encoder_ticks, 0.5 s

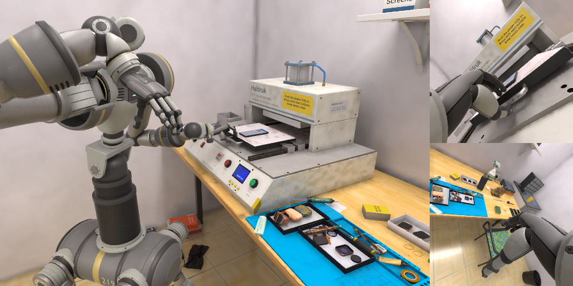R joints 120 86 -73 137 -94 88 -129, 443 -291 1171, 0 0 -100, 100 0 0, 81, tips 13 -10 103, 18 89 104, 3 90 105, -11 90 102, -24 88 86. L joints -22 12 10 142 -51 -62 65, 382 402 915, 41 53 -74, -45 -59 -67, 29, tips 13 -19 104, 20 -60 105, 5 -60 105, -8 -34 55, -18 -34 47. Torso joints 228. Camera 757 -771 1333, -34 88 -34, 93 36 -2
3408,3025,1218,3612,978,3052,585,81,13,-10,103,18,89,104,3,90,105,-11,90,102,-24,88,86,1795,2190,2158,3658,1464,1338,2789,29,13,-19,104,20,-60,105,5,-60,105,-8,-34,55,-18,-34,47,228

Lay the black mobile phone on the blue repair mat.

3406,3025,1217,3612,977,3051,584,81,13,-10,103,18,89,104,3,90,105,-11,90,102,-24,88,86,1992,2182,2105,3645,1415,1029,2733,54,13,-5,104,20,-74,105,5,-74,105,-8,-34,55,-18,-33,51,229
